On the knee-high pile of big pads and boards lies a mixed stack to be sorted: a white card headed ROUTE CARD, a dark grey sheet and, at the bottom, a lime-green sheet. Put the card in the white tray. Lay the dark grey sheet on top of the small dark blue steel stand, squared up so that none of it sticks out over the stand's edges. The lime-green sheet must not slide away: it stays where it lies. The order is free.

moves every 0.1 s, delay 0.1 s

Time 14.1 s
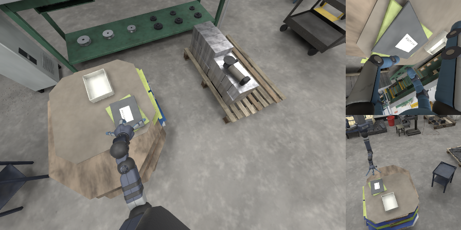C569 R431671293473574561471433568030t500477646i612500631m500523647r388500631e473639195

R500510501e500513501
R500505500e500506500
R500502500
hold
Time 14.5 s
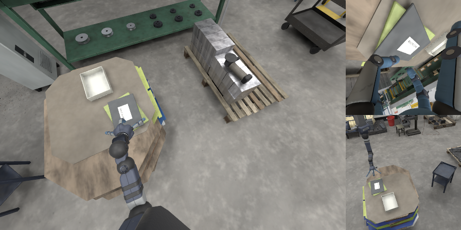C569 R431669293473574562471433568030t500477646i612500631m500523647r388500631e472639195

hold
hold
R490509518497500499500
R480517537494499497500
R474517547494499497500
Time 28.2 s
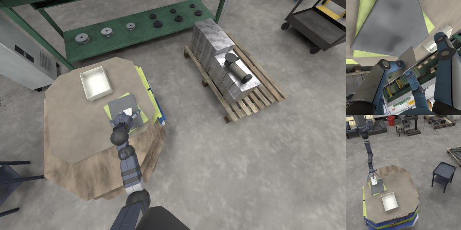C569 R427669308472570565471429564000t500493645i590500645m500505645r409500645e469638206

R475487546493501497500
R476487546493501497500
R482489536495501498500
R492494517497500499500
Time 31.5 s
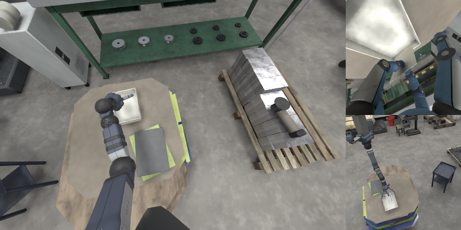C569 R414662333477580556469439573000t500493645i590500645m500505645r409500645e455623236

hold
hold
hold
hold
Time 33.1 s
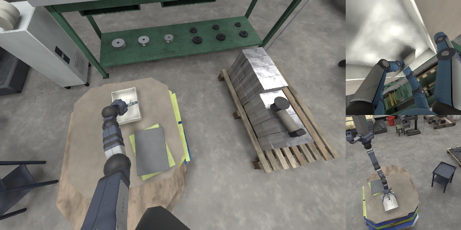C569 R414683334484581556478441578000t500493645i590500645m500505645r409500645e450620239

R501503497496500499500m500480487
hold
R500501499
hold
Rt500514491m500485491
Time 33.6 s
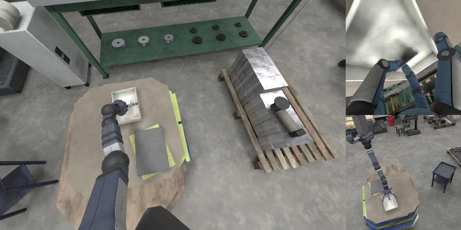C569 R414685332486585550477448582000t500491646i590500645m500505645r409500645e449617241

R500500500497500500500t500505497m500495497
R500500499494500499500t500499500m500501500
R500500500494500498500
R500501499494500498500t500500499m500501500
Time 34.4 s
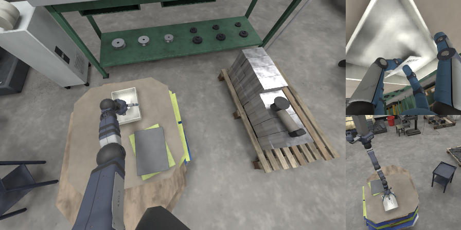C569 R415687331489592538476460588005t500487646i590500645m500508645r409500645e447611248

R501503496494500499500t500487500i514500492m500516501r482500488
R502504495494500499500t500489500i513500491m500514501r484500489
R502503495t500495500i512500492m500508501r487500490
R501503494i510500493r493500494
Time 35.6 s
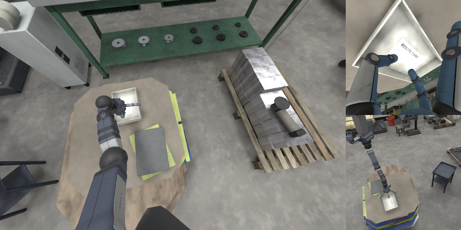C569 R416677325490594533474465590039t500472646i613500631m500528646r386500629e448614244

R510496482513492504500
R510500482513492504500
R506501488509495503500
hold
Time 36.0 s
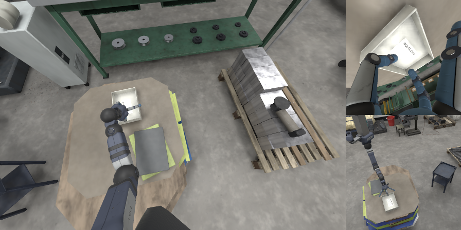C569 R420675318481586547467449579039t500472646i613500631m500528646r386500629e457628229

hold
hold
B499499499
B495491489
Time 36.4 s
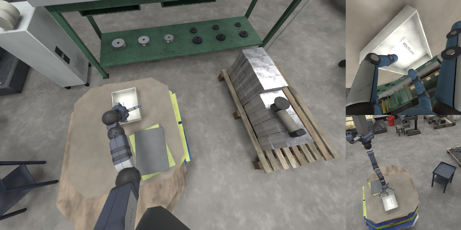C569 R420675318479585548467447578039t500472646i613500631m500528646r386500629e459629227

B488479472
R503501497 B481467455
B477460446
B477460447
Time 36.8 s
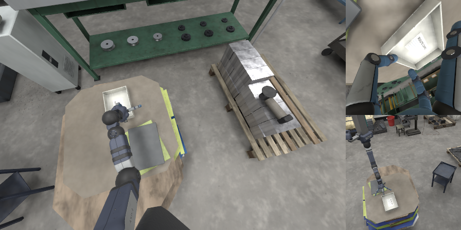C569 R420675318479585548467448578039t500472646i613500631m500528646r386500629e457629229

B481467456
B488480472
hold
hold
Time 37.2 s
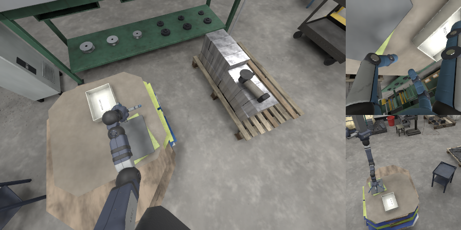C569 R420675318479585548467448578039t500472646i613500631m500528646r386500629e458629228

hold
hold
hold
hold
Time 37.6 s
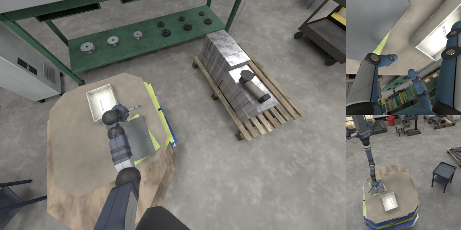C569 R420675318479585548467448578039t500472646i613500631m500528646r386500629e459629227

hold
hold
R499513500494499498500i502500498
R497527501489499495500t500503500m500496500
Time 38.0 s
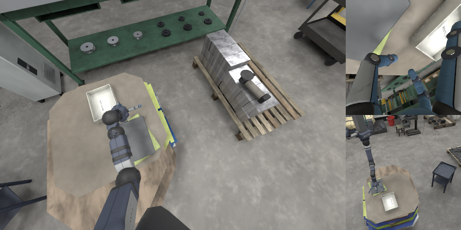C569 R420675318479585548467447578039t500472646i613500631m500528646r386500629e459629227

R496530503487499494500t500504500
R495529501487499495500m500496500
R498523500492499497500m500496499
R500515499t500507497i500500499m500488495r504500503
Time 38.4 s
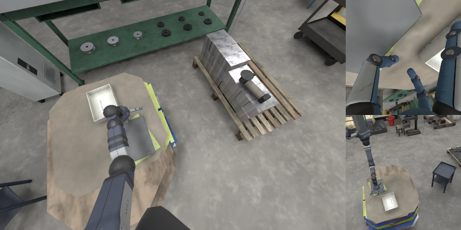C569 R418689318486594530462467586032t500476646i612500632m500524646r386500629e454622237

R502508496t500499500i503500497m500500501r499500500
R502503495t500504499i502500498m500495498r501500501
R503500493t500497502i505500496m500505503r498500499
R505500489t500499501i503500498
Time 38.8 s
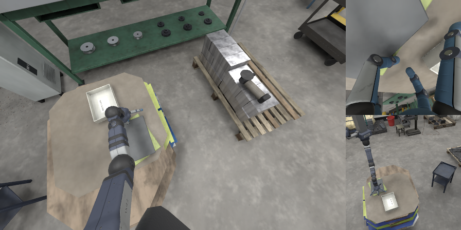C569 R419692317486595530461467586025t500478645i610500633m500519645r386500630e454621238

R507500484i504500496
R509501480
R510501476t500498501m500501500
R511501475
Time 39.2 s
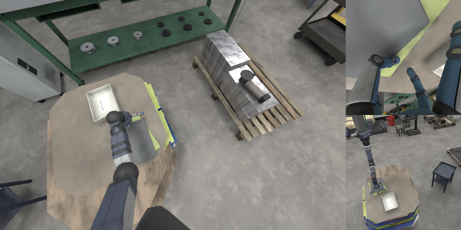C569 R422692310486594530461467586028t500478646i614500630m500522647r385500629e457627231

R511501476
R510501477
R508501480t500498502
R507501483
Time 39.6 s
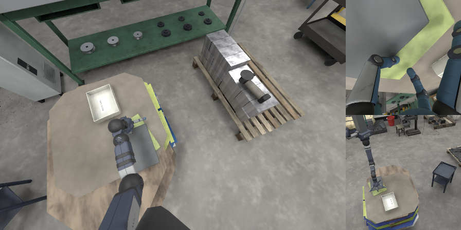C569 R427692300486594530461467586028t500478646i614500629m500523647r385500629e462633220

R505501488
R504500493t500497501
R501492499t500496501
R500484501501500500500
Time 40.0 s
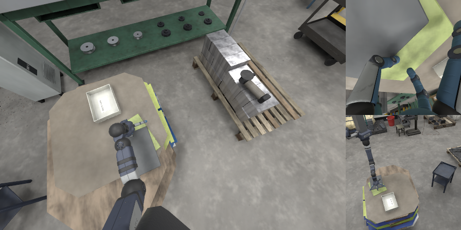C569 R429692295486594530461467586029t500478647i614500629m500523647r385500629e464635215

R503485493506501502500t500500499
R508492480512501505500t500502499
R513496472514500506500
R513496473515500506500
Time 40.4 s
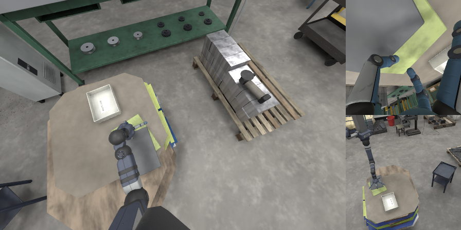C569 R431686290482590541464456582030t500476647i614500629m500523647r385500629e467637207

R511495477516501507500
R511495475515501507500
R512495473515501506500
R511496476515501505500
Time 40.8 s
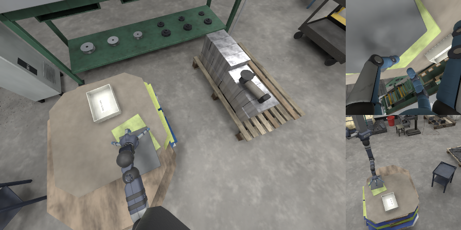C569 R436683280474576559470436570030t500477647i614500629m500523647r385500629e477639184

R507497486509500504500
R503499496503500502500
hold
hold
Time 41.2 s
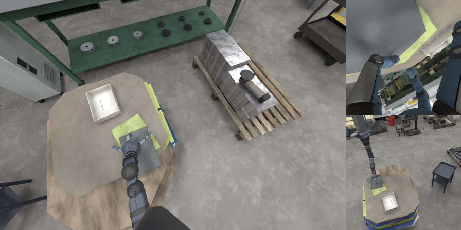C569 R438682275471568567474427563030t500477647i614500629m500523647r385500629e482637172

hold
R500500499 B497494500
B490484501
B483473502
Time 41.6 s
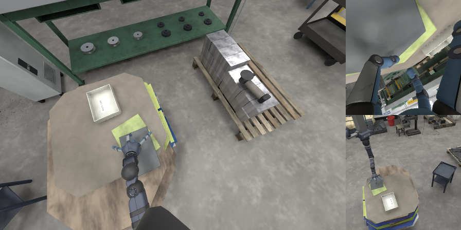C569 R438682276471568567474427563030t500477647i614500629m500523647r385500629e482637172

B478463502
B473455502
B470449503
B469447503
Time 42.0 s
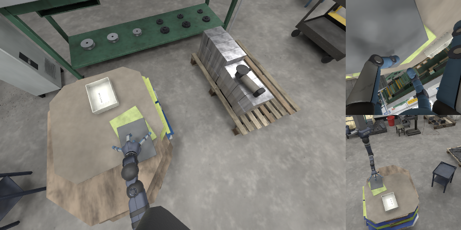C569 R438682275471568567474427563030t500477647i614500629m500523647r385500629e481637174

B469447503
B470450503
B474456503
B478464502
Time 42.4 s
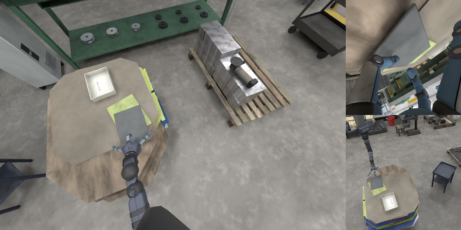C569 R438682275471568567474427563030t500477647i614500629m500523647r385500629e481637174

B484473501
B491484501
hold
hold
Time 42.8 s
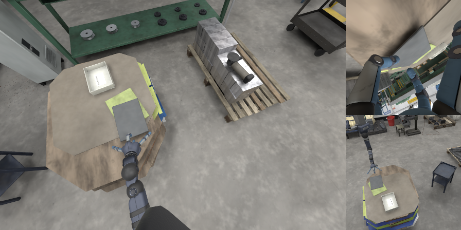C569 R438682275471568567474427563030t500477647i614500629m500523647r385500629e482637172

hold
hold
hold
hold
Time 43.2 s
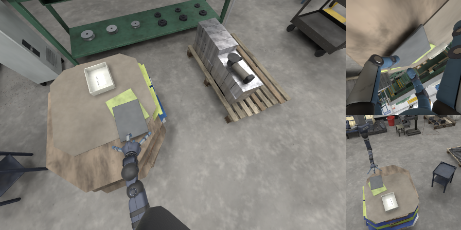C569 R438682275471568567474427563030t500477647i614500629m500523647r385500629e482637171

R500518503502500501500
R500535505504500501500
R499532506
R498520507
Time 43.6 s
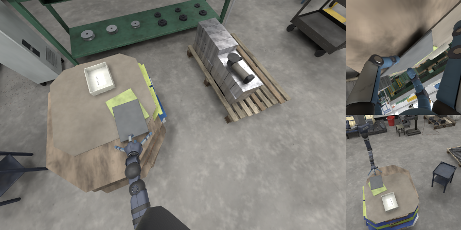C569 R438691276471566569474425561030t500477647i614500629m500523647r385500629e482637172

R497509509
R496503510
R495501512
R495501512
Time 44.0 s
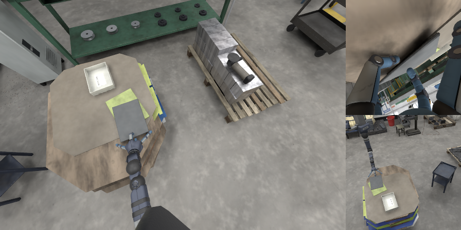C569 R437695281471566570474424560030t500477647i614500629m500523647r385500629e480638176

R495499512
R495500511
R497500507
hold
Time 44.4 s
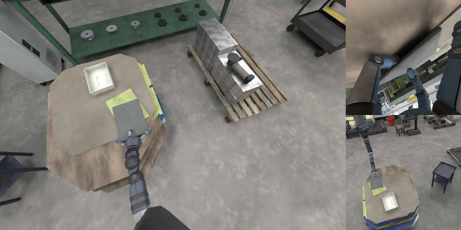C569 R435695285471566570474425560030t500477647i614500629m500523647r385500629e478639181

hold
Rm500498500
Rm500494500
hold
Rm500494500
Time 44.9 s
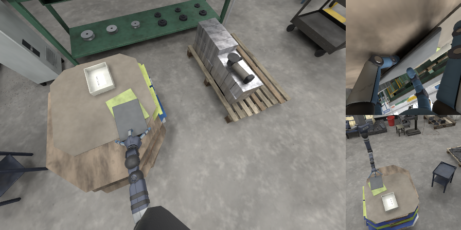C569 R434695286471566570474425560028t500477647i614500629m500521647r385500629e478639182

Rm500494500
Rm500494500
Rm500494500
Rm500494500
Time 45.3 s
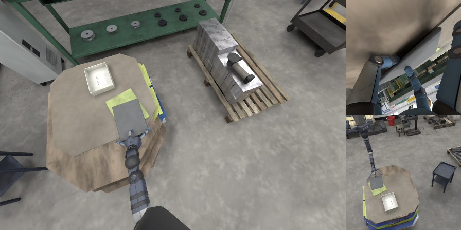C569 R434695286471566570474425560021t500477647i614500629m500514647r385500629e478639182

Rm500494500
Rm500493499
Rt500508497i498500502m500489493r501500501
Rt500517492i496500504m500479485r504500504
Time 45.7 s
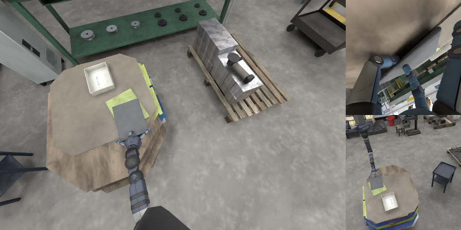C569 R434695286471566570474424560015t500476647i614500629m500508648r385500629e478639182

Rt500523487i494500505m500471477r507500506
Rt500522488i494500505m500473480r507500506
Ri494500505r506500505
Rt500521489i494500505r507500505
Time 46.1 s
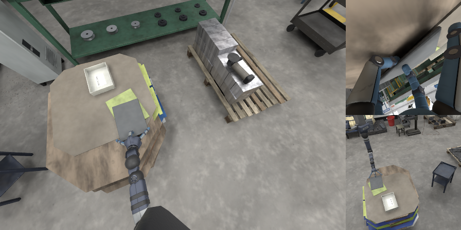C569 R434695286470565570475424559011t500479646i608500634m500506646r392500635e478639182

R500501500i493500505r506500504
hold
Rm500474481r505500503
Ri496500502r506500504
hold
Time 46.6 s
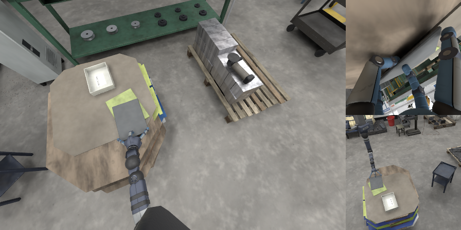C569 R434695286470564571475423559011t500479646i601500640m500506646r398501639e478639181

Ri495500503
R500500500i494500503r502499501
R500494500
R500488500498499500500
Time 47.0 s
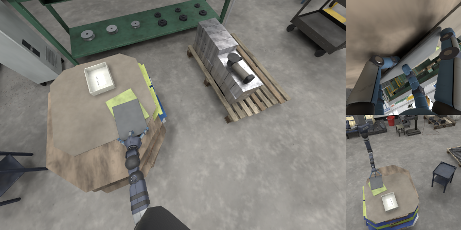C569 R434694286470564571475423559011t500479646i599501641m500506646r400501641e478639181

R500484501t500521488i493499504m500475481r504499502
R499481502
R498476504499500500500
R497471506500500500500t500519489m500478484r506498503
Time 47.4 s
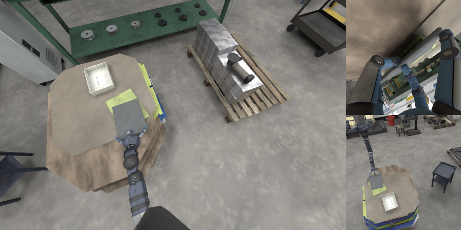C569 R434688286470564570474424559007t500481645i598501641m500504644r401502641e478639181

R497466508501500500500m500480486
R495463511502500501500
R494461515502500501500t500519489m500483488r506498503
R493461518502500501500
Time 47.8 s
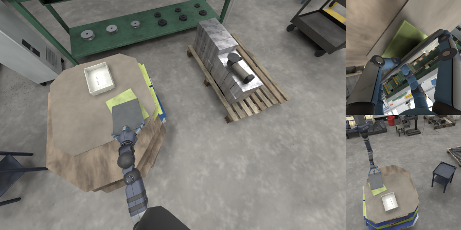C569 R432671290469562572475422557002t500482645i595502643m500501642r404502642e477639183

R491461521502500501500
R490462525r505498502
R487465530501500500500t500517490
R485468534
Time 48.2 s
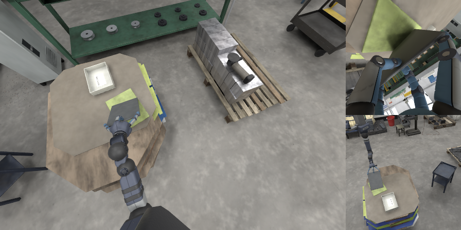C569 R428655300469561573476421556002t500484644i594503644m500502644r407503644e473639194

R484470536
R484471538
R484472538
R484473538
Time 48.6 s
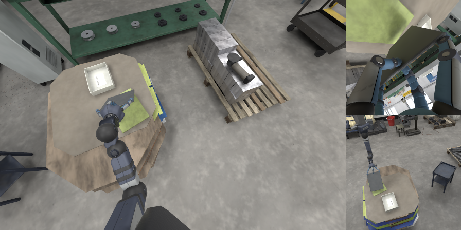C569 R421642316469561573476421556002t500484644i593504644m500502644r408504644e465636213

R484473537
R486474535
R491483521
hold
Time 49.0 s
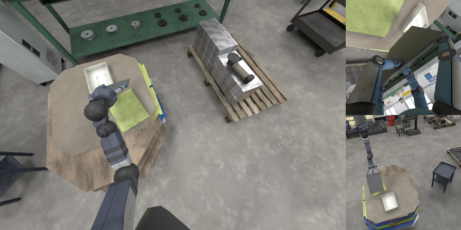C569 R414631331469561573476420556002t500484644i593504644m500502644r408504644e458627231

R501500498
R501500499501500501500
hold
Rm501483487
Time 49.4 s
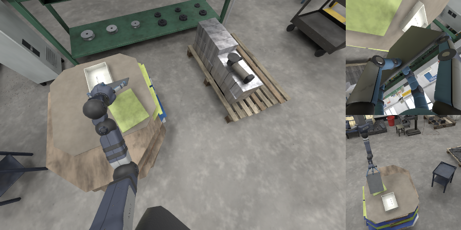C569 R414630332468561573476420556002t500484644i593504644m500502644r408504644e457626233

B500501500
B500504503
B499509508
B497515514
